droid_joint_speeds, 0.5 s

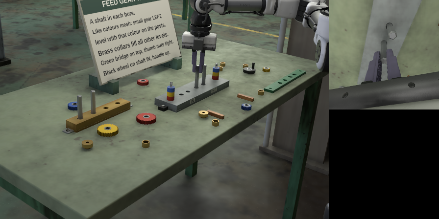R joints 59 96 -86 110 -82 92 -70, 705 -31 914, -1 0 -100, -86 -51 1, 11. Torso joints 602. Base. Camera -115 1162 1411, 57 -71 -41, -77 -64 4

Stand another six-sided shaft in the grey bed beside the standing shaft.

[0.00, -0.02, -0.03, 0.00, -0.03, -0.02, 0.00, 0.79, 0.000, 0.000, 0.000, 0.000]
